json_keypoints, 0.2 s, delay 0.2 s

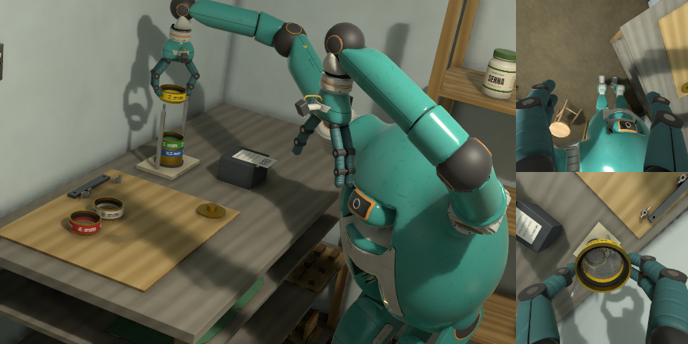R 289 -708 1055, 0 -1 -100, 98 -21 0, 69, tips 0 -43 145, 12 43 147, -12 43 147. L 423 121 1205, 0 0 -100, 0 -100 0, 126, tips 0 75 145, 12 -74 147, -12 -74 147. Base. Camera 1378 1222 1774, -55 -74 -39, -83 53 15
{"right": {"points": [288.9, -707.3, 1174.6, 245.0, -698.8, 1054.7, 332.3, -717.7, 1054.6], "thumb": [0.0, -43.4, 145.3], "index": [11.5, 43.0, 146.5], "middle": [-11.5, 43.2, 146.7]}, "left": {"points": [422.9, 120.8, 1324.7, 423.1, 47.5, 1204.8, 423.0, 193.6, 1204.5], "thumb": [0.0, 75.1, 145.4], "index": [11.5, -74.0, 146.6], "middle": [-11.5, -74.0, 146.6]}, "base": [0.0, 0.0, 0.000]}

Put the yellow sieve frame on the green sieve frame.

{"right": {"points": [253.4, -746.9, 1120.8, 215.7, -740.0, 1001.2, 288.6, -755.7, 1000.5], "thumb": [0.0, -27.0, 143.5], "index": [11.5, 31.2, 145.6], "middle": [-11.5, 28.7, 144.9]}, "left": {"points": [423.1, 120.7, 1324.6, 423.3, 47.5, 1204.7, 423.2, 193.6, 1204.5]}}
